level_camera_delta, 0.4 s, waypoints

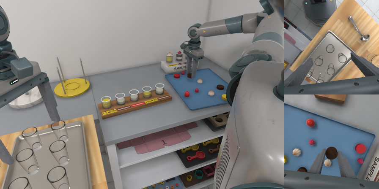R 280 556 1034, 1 100 0, -41 0 91, 39. L -270 322 318, 0 100 0, -37 0 -93, 128. Base. Camera 637, -2 56 83, 100 4 0

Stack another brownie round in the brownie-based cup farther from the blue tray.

R360463434500500500499 L500500500500500500500 B500500500
